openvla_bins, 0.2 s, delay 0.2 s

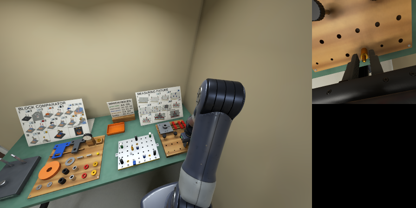R 215 283 726, 0 79 61, 97 -16 21, 24. Base. Camera 706, 0 -79 -61

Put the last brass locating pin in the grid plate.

128 130 130 128 128 128 55 128 128 128
